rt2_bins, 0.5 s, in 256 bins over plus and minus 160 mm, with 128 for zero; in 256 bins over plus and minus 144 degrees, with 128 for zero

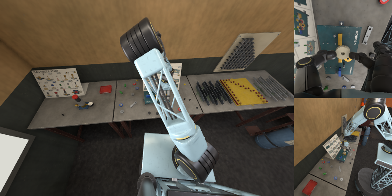R 624 93 973, 0 0 -100, -99 -16 0, 33, tips 0 -30 158, 30 97 175, 0 27 160, -30 100 175. Base. Camera 11 208 1771, 56 4 -83, 7 -100 0

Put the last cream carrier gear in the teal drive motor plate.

0 110 191 124 128 128 128 224 128 128 128 128 128 128 128 128 128 128 128 128 128 128 128
